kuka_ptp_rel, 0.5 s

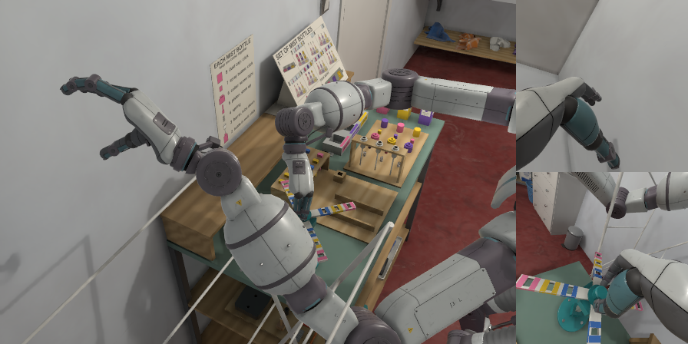R joints 110 7 -79 81 109 -74 -50, 634 260 229, 0 0 -100, -51 86 0, 17, tips 22 33 154, 23 86 155, 9 54 93. L joints 84 56 -10 88 8 -29 33, 866 668 701, 91 37 -18, -20 0 -98, 119, tips 21 14 152, 30 -130 154, 6 -130 154. Torso joints 439. Camera 232 1080 1158, 42 -63 -65, -85 -53 -4

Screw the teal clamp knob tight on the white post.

R: PTP_REL {A1 1.30, A2 5.37, A3 -2.90, A4 11.69, A5 -16.85, A6 13.23, A7 37.45}
R: GRIP(0.6)
R: SET_thumb({thumb_x 1.8, thumb_y 18.6, thumb_z -4.5})
R: SET_index({index_x 2.7, index_y -17.6, index_z -3.6})
R: SET_middle({middle_x 0.1, middle_y -0.7, middle_z -7.5})
L: PTP_REL {A1 -0.19, A2 0.00, A3 0.07, A4 -0.16, A5 -0.02, A6 0.19, A7 0.05}
